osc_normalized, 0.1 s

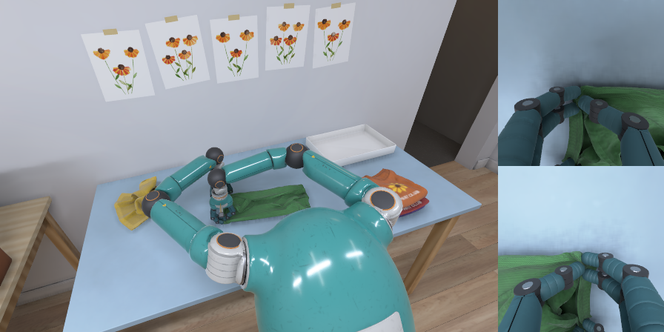R 432 195 15, 7 1 -100, 14 99 2, 0, tips 0 -4 140, 12 9 143, -12 8 143. L 558 173 15, 1 -1 -100, -15 -99 1, 0, tips 0 5 140, 12 -8 144, -12 -9 144. Base. Camera -316 264 843, 77 -20 -60, -30 -95 -6

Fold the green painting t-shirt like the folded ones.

[-0.001, -0.004, -0.001, 0.000, 0.000, 0.000, 1.00, 0.000, 0.007, 0.001, 0.000, -0.006, 0.001, 0.000, -0.006, 0.001, 0.003, -0.010, 0.000, 0.000, 0.000, 0.000, 1.00, 0.000, 0.000, 0.000, 0.000, 0.000, 0.000, 0.000, -0.002, 0.007, 0.000, 0.000, 0.000]
